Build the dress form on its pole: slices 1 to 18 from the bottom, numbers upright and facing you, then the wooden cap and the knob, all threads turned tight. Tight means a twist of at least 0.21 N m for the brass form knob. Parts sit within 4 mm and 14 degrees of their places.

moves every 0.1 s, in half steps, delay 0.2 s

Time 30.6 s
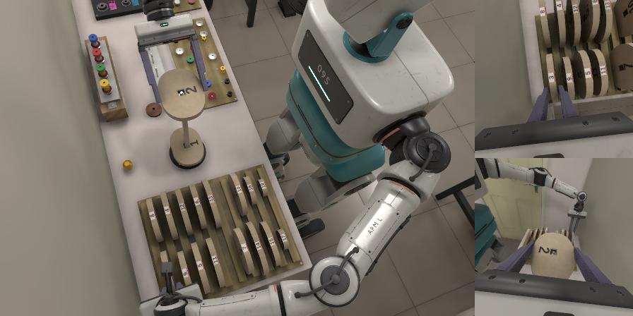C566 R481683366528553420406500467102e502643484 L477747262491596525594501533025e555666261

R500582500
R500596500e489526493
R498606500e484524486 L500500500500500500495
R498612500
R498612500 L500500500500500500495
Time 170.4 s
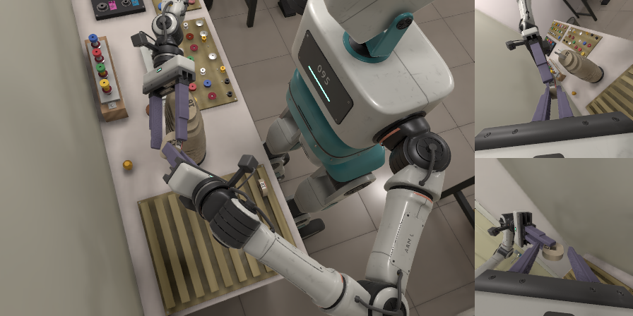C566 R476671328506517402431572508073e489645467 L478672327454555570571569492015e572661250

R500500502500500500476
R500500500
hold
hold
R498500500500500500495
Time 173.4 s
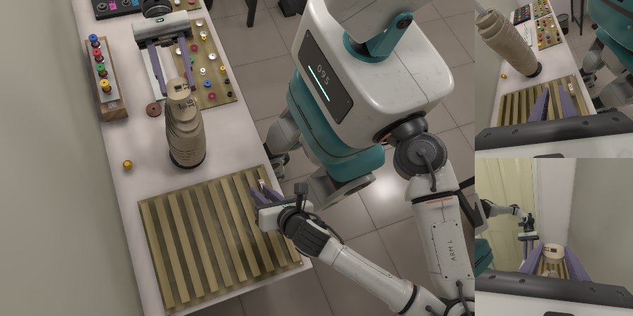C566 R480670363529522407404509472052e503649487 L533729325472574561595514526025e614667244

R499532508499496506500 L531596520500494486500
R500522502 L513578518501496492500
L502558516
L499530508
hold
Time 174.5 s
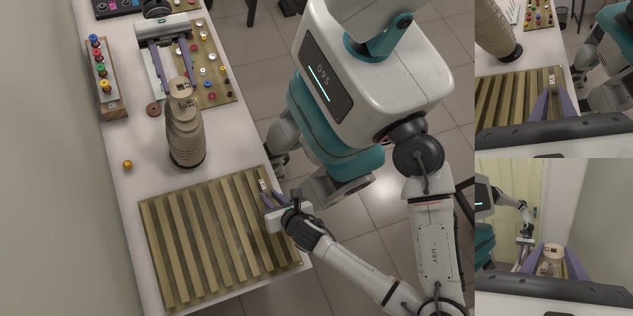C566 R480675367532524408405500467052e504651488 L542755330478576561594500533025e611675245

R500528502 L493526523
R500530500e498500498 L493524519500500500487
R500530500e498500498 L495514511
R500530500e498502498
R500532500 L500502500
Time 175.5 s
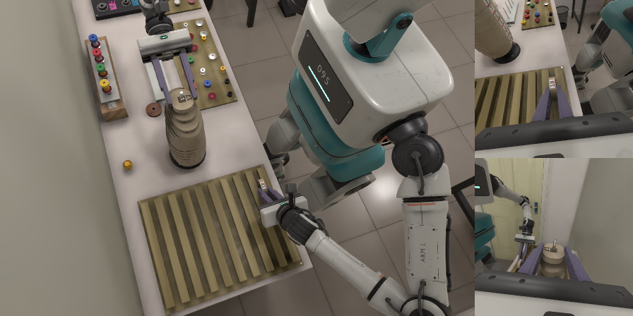C566 R480690367533524409406500466052e502654487 L540761335478576561594500533015e606681246

hold
hold
hold
hold
hold
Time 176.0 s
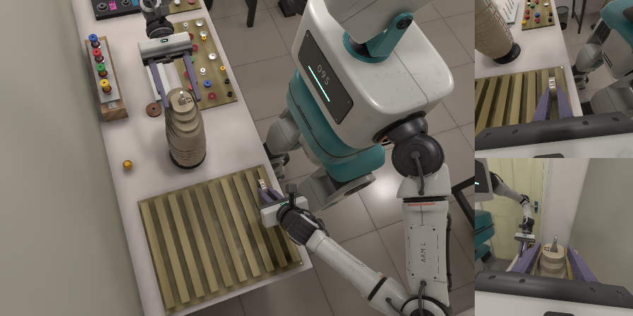C566 R480692367533524409406500466073e502655486 L540761335478576561594501533015e606681246

R498498502 L502498500
R494486513 L502480500
R489468526500502500496 L500456502
R487448536501504494500 L496426501498502500500
R484438532500506488500 L490404499498502502500
R488452504501510480500 L477398495499504508500
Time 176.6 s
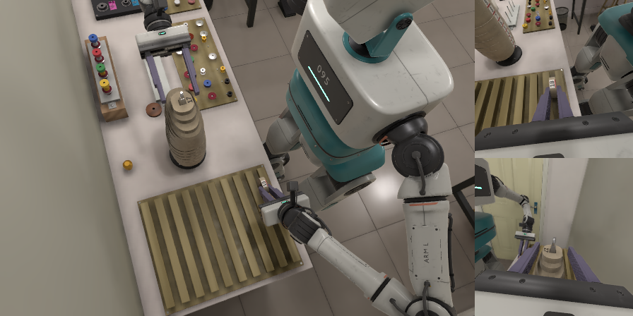C566 R479687371532524408405501467073e504654488 L541754335479576561594500533015e607679246

R498472470502514471500 L462402491500508514500
R501484451504518467500 L446408487500512518500e485470494
R501486449504518467500 L433414483499514522500
R499486452504518467500 L425420482498514527500
R501486451504518469500 L423422482498514527500
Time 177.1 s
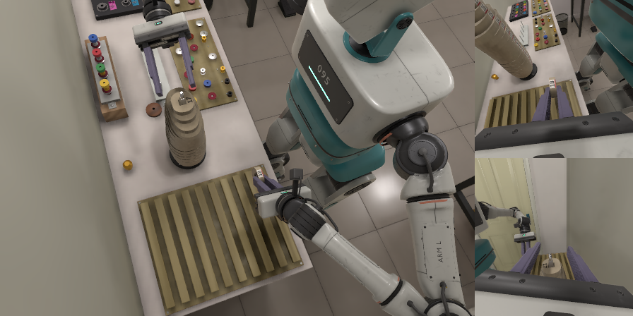C566 R477678367525520405405524480069e506652490 L531728332474575561596512526015e607670244

R501488451504516469500e486484486 L421422481498514527500
R502488453502516469500e483482480 L423422480498514527500
R500486454502518469500e486486484 L423422482498514527500
R499486452504518467500 L423422482498514529500
R499488450504518467500 L425422482498514529500
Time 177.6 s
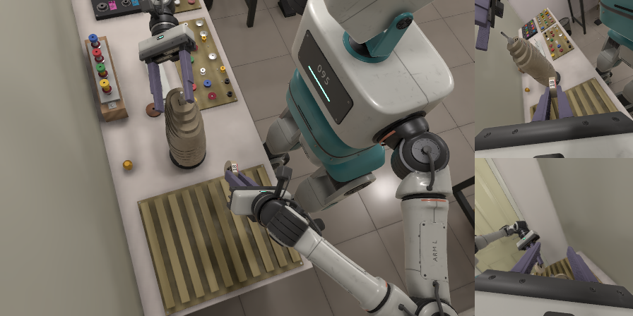C566 R477674353516517403415552495069e501649485 L510707327465569563593535512015e598667244

R501490447502516471500 L425422480498512527500
R499492450502512482500 L423422480498512527500
R498496454501506490500 L423422482498514527500
R496498472 L426422490498514527500
L431426499497512525500
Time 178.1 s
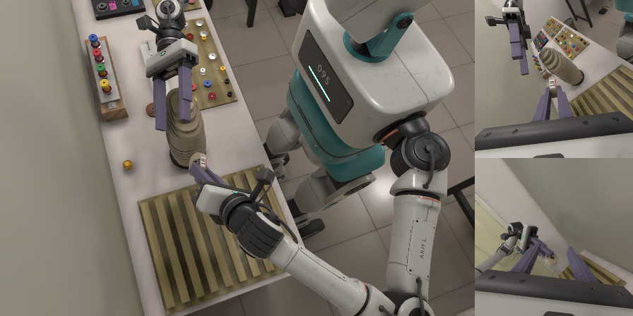C566 R477671340506517402430571508069e496646478 L489685322458561567582558499015e585665246

R500498502500500500500 L457450522498508518500
L483476537499504510500
L498494527
L499498508
hold
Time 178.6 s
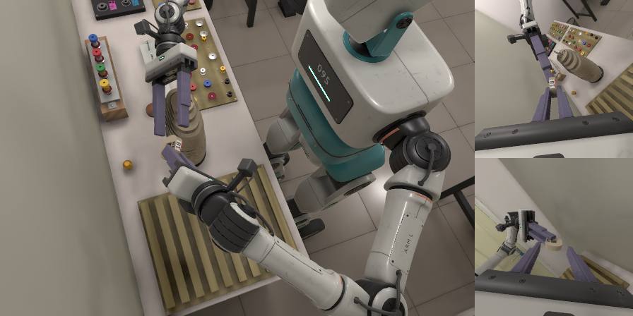C566 R477671338506517402431572508069e494645475 L478672326455555570571570491015e572663250

hold
R497500480
R495500460500502500500
R493502452
R494500456
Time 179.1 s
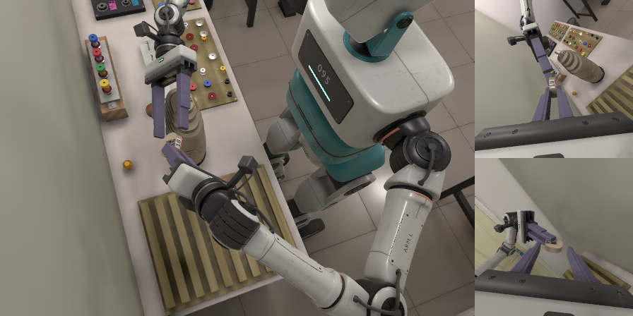C566 R476671333506517402431572508069e491645471 L477672327454555570571570492015e572662250

R496500474
hold
R500498500
R500500500502500502476
hold
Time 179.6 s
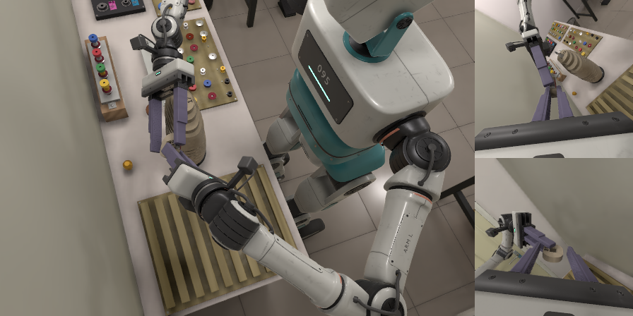C566 R475671327506517402431572508069e488646466 L477672327454555570571570492015e572662250

R500500500500500500500
hold
hold
hold
R500500500500502500495
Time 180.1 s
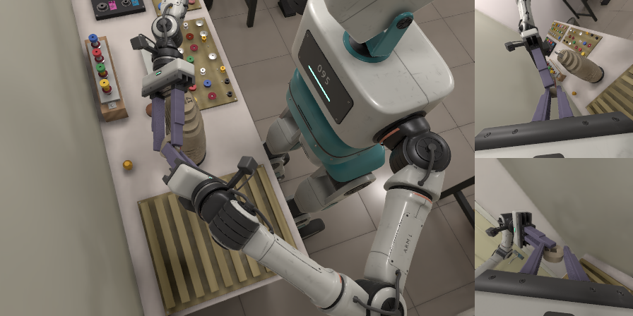C566 R476671327506518402430571509049e488645466 L477672327455555570571570492015e572662250

hold
L500500500500498500510
R498500500500500500500
hold
L500498500500500500500
R500500500
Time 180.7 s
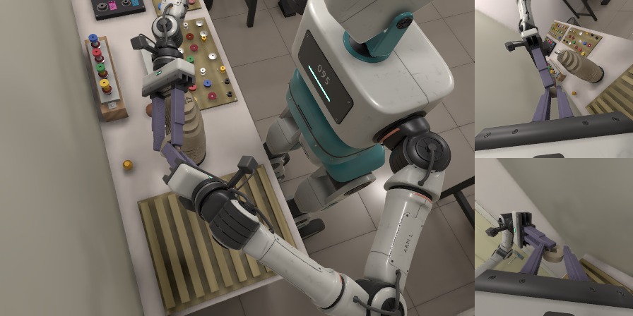C566 R476671327506517402430571509048e488645466 L477672327454555570571570492015e572662250

L500500500
R501500504 L502500498
R503500522 L506496487
R506498544499496506500 L515488476
R508498555498490516500 L525476458
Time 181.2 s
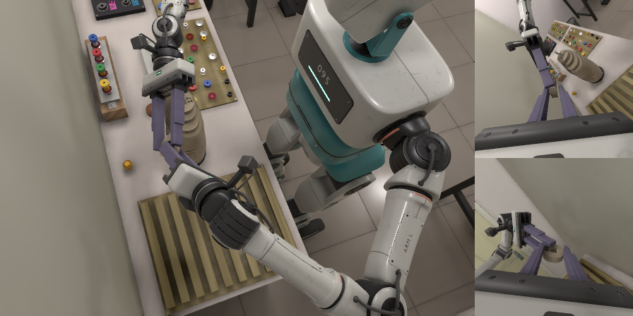C566 R475671328505518402430571509048e488645466 L477671327454555570571570492025e572662250

R506498556498486527500 L533470443
R507496552496482533500 L533474431
R507496548496480533500e520502528 L531482431
R506498546496480533500e517500522 L523488446
R505498548496482533500 L515494464
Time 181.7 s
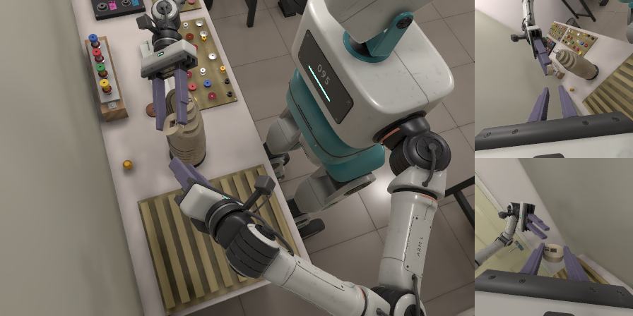C566 R477670341511517402418558501048e495647477 L484666314454555570571570492025e580661247

R505496548496482533500 L507498481
R505496548496482533500
R507498548496480533500
R507500548496480533500
R505502548496482533500
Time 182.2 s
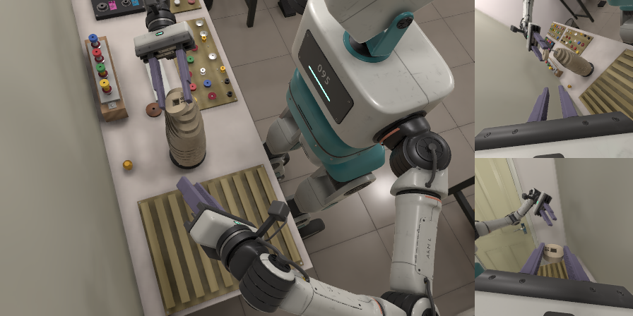C566 R479670354522519404406530484048e500648484 L488664305454555570571570492025e585661245

R504506546496484531500
R502522532497488523500
R502538516500492512500
R501530506
hold
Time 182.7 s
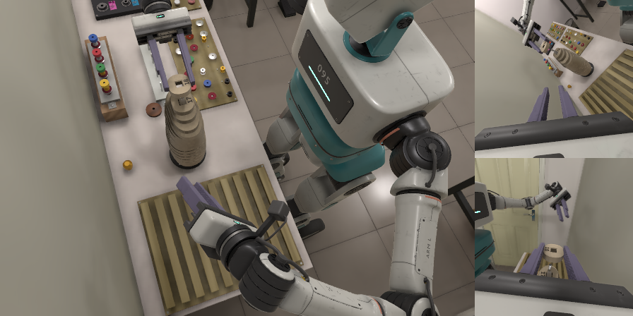C566 R480671366531523408405502469048e504650488 L488664305454555570571570492025e585660245

hold
hold
R502512500500500502500
R502522502
R502528502
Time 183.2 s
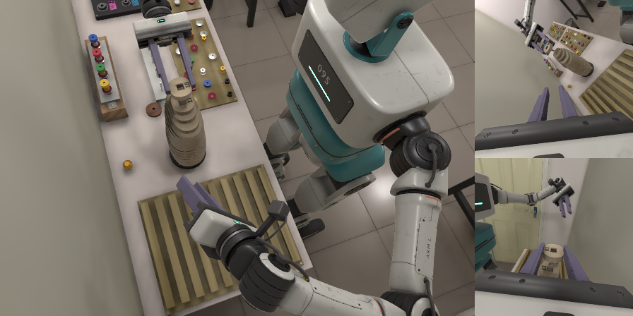C566 R480675367532524408406500467048e504651488 L488664305454555570571570492025e585660245

R500528500
R500528500
R500528500
R500528500e495502495
R500526500e495496495
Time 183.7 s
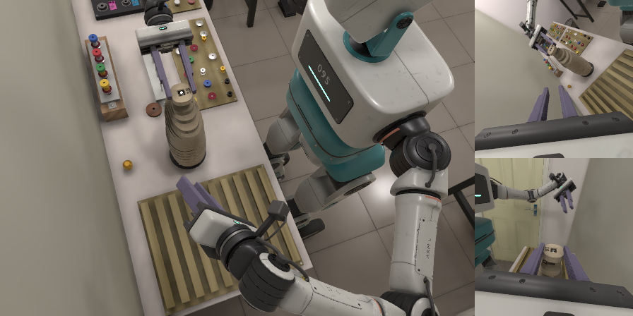C566 R480682367532525408406499467048e504653488 L488664305454555570571570492025e585660245

R500518500e498502498
R500510500500500500521e498506498
R500506500e500502500
hold
hold
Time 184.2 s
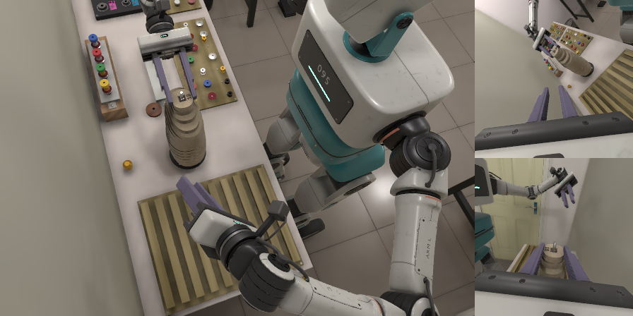C566 R480688367532525408406499467048e503654487 L488664305454555570571570492025e585660245

hold
hold
R498498502
R494486517
R487474538
R476462564504502499500
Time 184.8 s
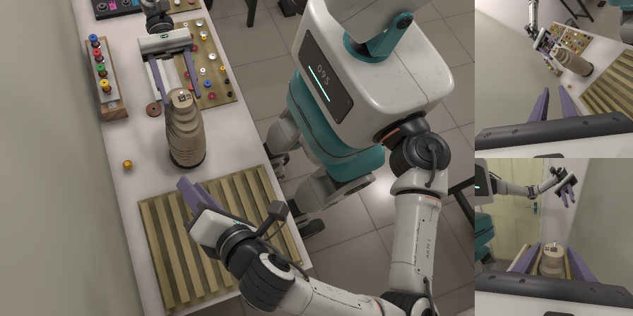C566 R480688367532525408406499467069e503654487 L488664305454555570571570492025e585661245

R466458579510504501500
R458484574524510501500
R454518559540516500500
R455540542548518499500
R457548536548520499507
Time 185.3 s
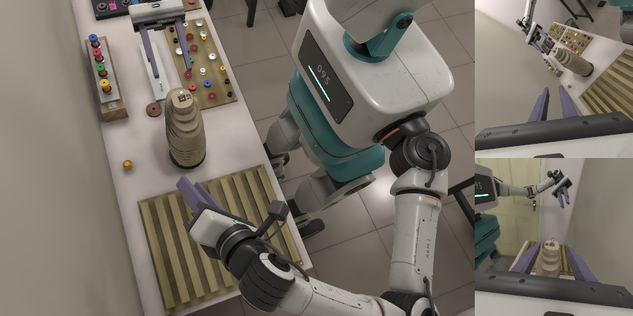C566 R473681383528533410404502471069e511653494 L488664305454555570571570492025e585661245

R460556532549520501500e488474487
R462560531551520501500 Le502496500
R466564529551520501500e477474477
R468570529549520501500e474482473 Le504496501
R470576530549522501500e469478466
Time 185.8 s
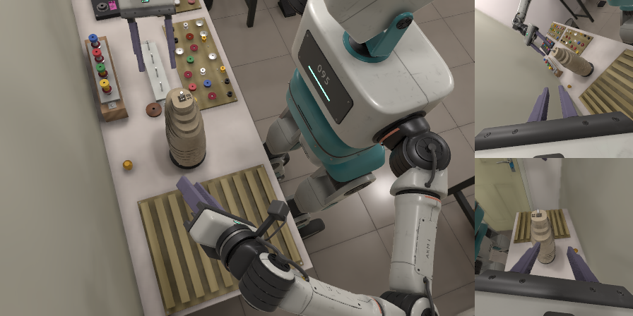C566 R462694394513570430401511492076e509647491 L488664305454555570571570492025e585660245

R470574528549522501500
R472576528551520501500e456480447
R474580528551520501500e453486440
R476590528546520500500e453494436
R479600525540516500500e455516440
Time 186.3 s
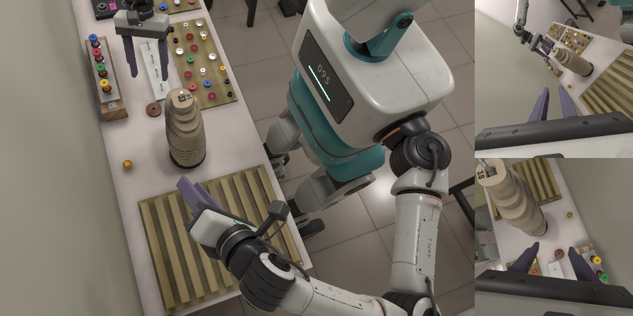C566 R453714402503595467402508516076e499641481 L488664305454555570571570492025e585660245

R484608518528512500500
R489612512516508502500
R495610505508504503500
R500606502e485556482
R500586500
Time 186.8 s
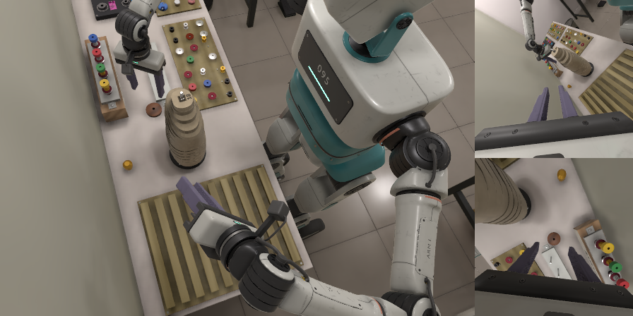C566 R448742407500600499405501531076e488646465 L488664305454555570571570492025e585660245

R500562500
R500532498
hold
hold
hold
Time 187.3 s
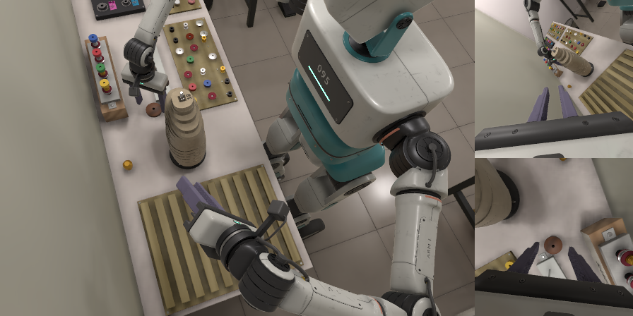C566 R448762407500600500405500531076e485657461 L488664305454555570571570492025e585660245

hold
R500514502
R501530504
R501538504
R500534500500500500470
R500518500
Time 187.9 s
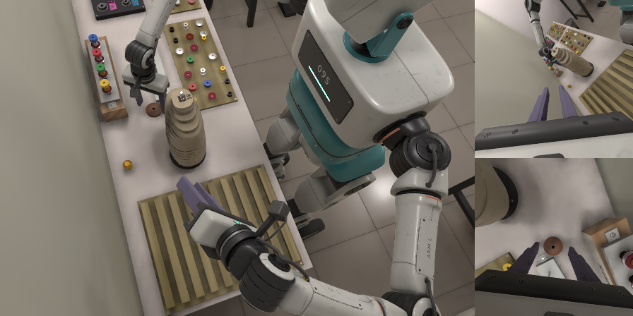C566 R448765408500600500405500531076e485658461 L488664305454555570571570492025e585660245

R500506500
hold
hold
R500500500500500500500
R500498500
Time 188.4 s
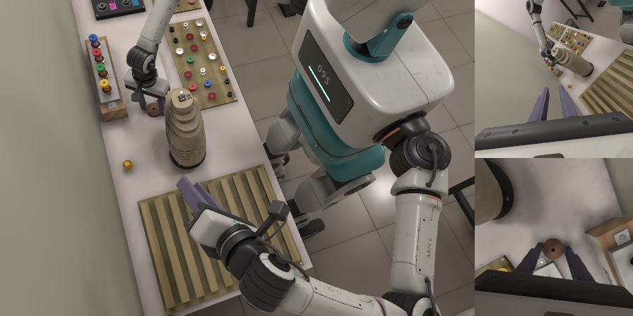C566 R448769408500600500405500531053e485661459 L488664305454555570571570492025e585660245

R500480500
R500458500500498500490
R502430498500496500500
R505408493500492500500
R510398486500490500500e510450517
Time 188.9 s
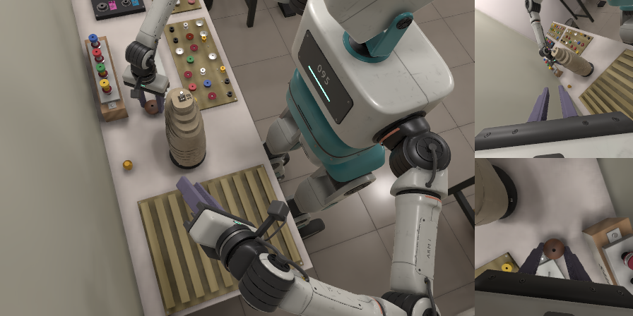C566 R448763408500600500405500530053e485659461 L488664305454555570571570492025e585660245

R516400482500488498500
R517402479502486498500
R519402477502486498500
R521402475502486498500
R519402475500486500500
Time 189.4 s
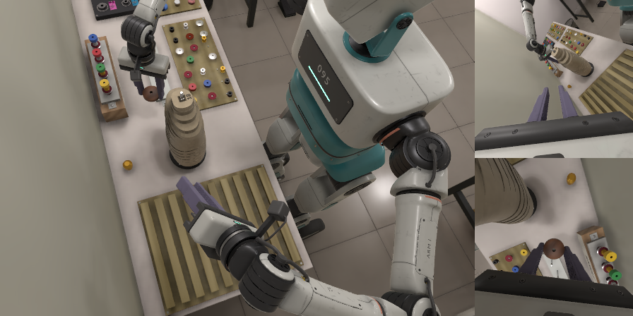C566 R452736404499600500402499519052e488647466 L488664305454555570571570492025e585660245

R519402475500486500500e507458493
R519402475500486498500e507456489
R519400475500486498500e506458485
R519402475500486500500
R519402475502486500500
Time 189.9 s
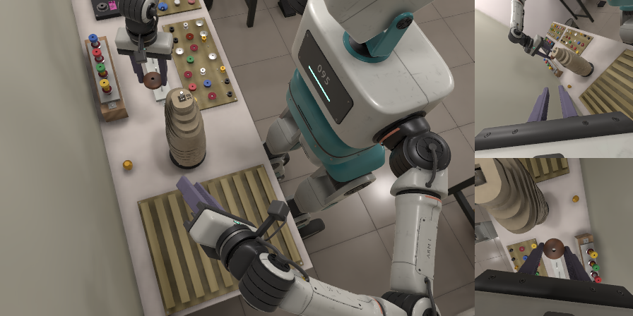C566 R457709397500600500400500506052e490636465 L488664305454555570571570492025e585660245

R521402475502486500500
R530408468500484500500
R539420458500482500500
R553444448500482500500e505462463
R563470441500482498500e503468461
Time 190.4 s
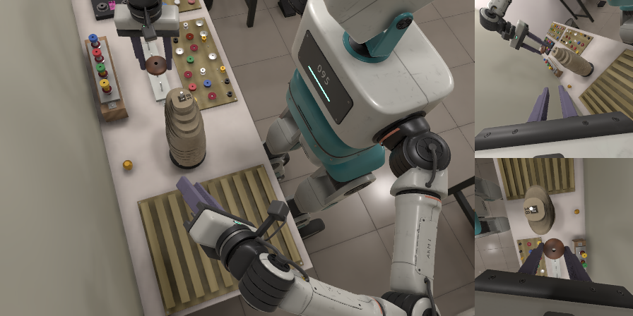C566 R464683389499600500400499492052e492626459 L488664305454555570571570492025e585660245

R558490450500486498500
R541500464500492500500
R520504483498496500500
R507502495
R500500500
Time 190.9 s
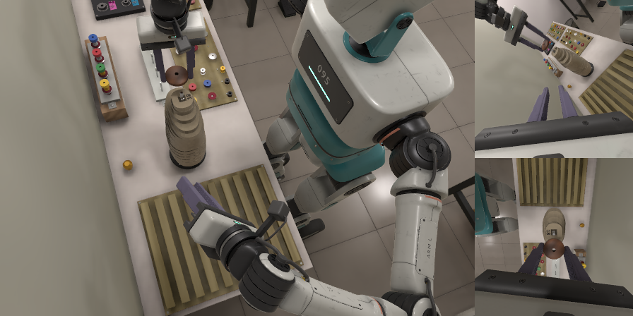C566 R477677377499600501402499479052e492619450 L488664305454555570571570492025e585660245

hold
hold
hold
hold
R504504483
R508508469498500498500
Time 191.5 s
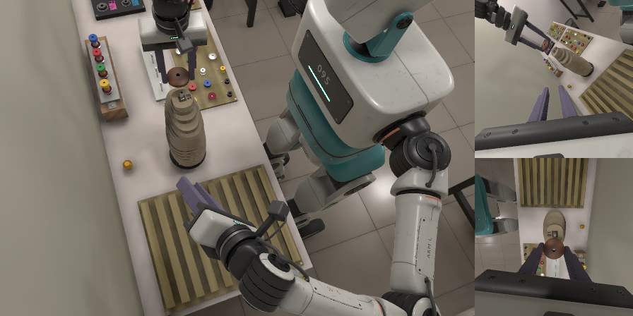C566 R478677376500600500402500479052e492619450 L488664305454555570571570492025e585660245

R509512464
R508514471
R506516483
R501516494
R500520500
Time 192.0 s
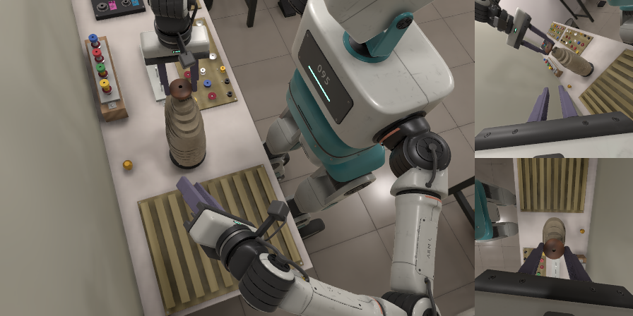C566 R480680369500600499402500479052e490619445 L488664305454555570571570492025e585660245

R500524500
R500526500
R500524500500500500516
R500516500
hold
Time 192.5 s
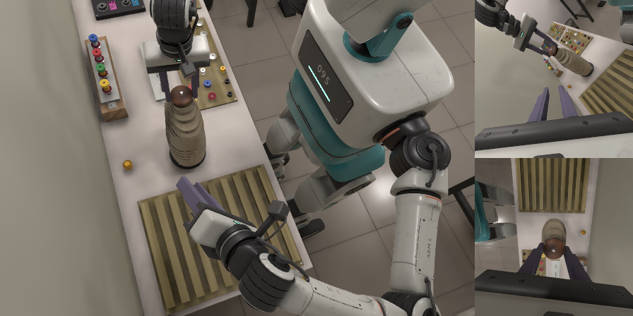C566 R480686369500600499402500479052e489621444 L488664305454555570571570492025e585660245

hold
hold
hold
R500496500
R500478500
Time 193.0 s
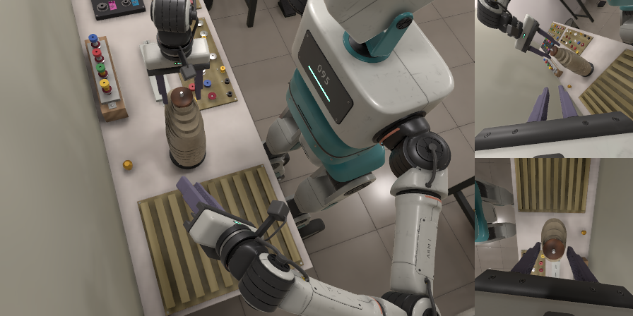C566 R480688369500600499402500479068e489622444 L488664305454555570571570492025e585660245

R498456500500498500500e512478498
R485436496500490500500
R471430492500480502500
R449466485500466502500
R433508479503456504500
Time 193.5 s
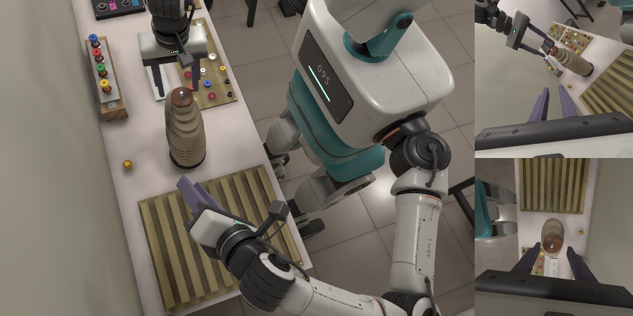C566 R477677369500600499403500474068e491619443 L488664305454555570571570492025e585660245

R422530476503450504500
R422532476503448506500
R429534480501448506500
R435538481501448506482
R441542482501448506500
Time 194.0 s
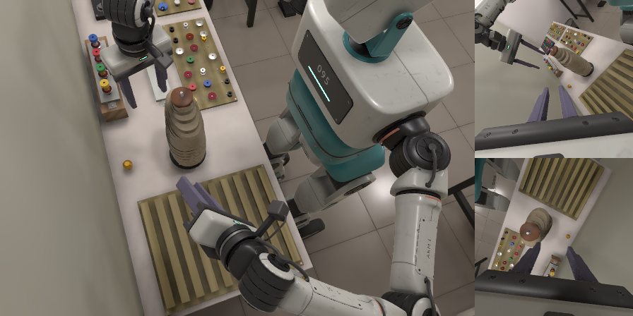C566 R459679363498600500423498436068e487623433 L488664305454555570571570492025e585660245

R449546485501448506500e491522477
R462552487501450506500
R470556490501450506500
R477560491501448506500
R479560493501448506500
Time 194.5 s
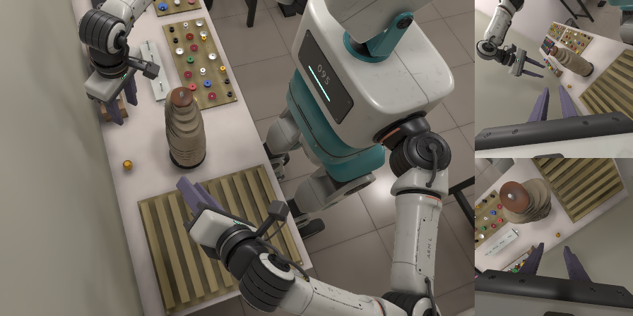C566 R446692359494600499462497408050e484631426 L488664305454555570571570492025e585660245

R481560493503448504500
R481560493503450504500
R481564491501450506500
R479568493501450506500
R481580495501452504500
